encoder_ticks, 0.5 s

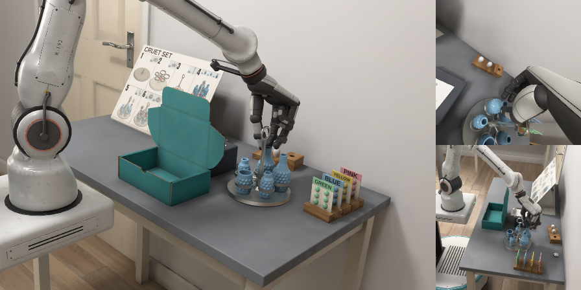R joints 24 8 111 -7 30 -26, 601 -232 928, -8 -15 -99, 98 -18 -6, 18, tips 20 44 177, 34 83 178, 9 85 178, -14 61 80, -31 59 72. Torso joints 426. Base. Camera -476 -986 1388, 71 62 -35, 68 -73 8
2321,2142,3307,1971,2393,1755,18,20,44,177,34,83,178,9,85,178,-14,61,80,-31,59,72,426,0,0,2048

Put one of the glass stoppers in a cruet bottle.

2281,2216,3221,2197,2412,1386,36,21,38,177,34,95,178,9,95,178,-14,58,90,-31,56,82,426,0,0,2048
